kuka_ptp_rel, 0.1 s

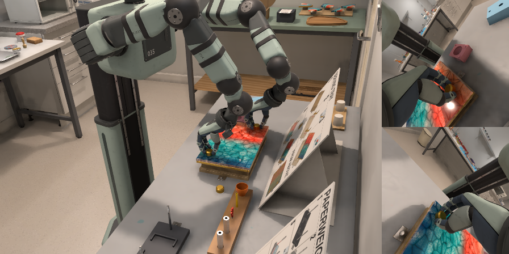R joints 115 -12 11 91 -4 -60 -166, 380 -103 71, -1 0 -100, -100 -10 1, 16, tips 13 25 104, 18 54 105, 3 54 104, -10 49 102. L joints 97 1 42 62 68 -62 148, 436 118 67, -1 -2 -100, 100 9 -2, 16, tips 13 -25 104, 17 -53 105, 3 -53 105, -10 -48 102. Torso joints 776. Base. Camera 903 -893 700, -52 70 -49, 82 56 -7

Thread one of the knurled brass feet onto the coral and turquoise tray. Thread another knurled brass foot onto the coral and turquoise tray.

R: PTP_REL {A1 -0.03, A2 0.07, A3 -0.18, A4 -0.23, A5 -0.05, A6 -0.22, A7 -0.14}
R: GRIP(1.1)
L: GRIP(1.6)
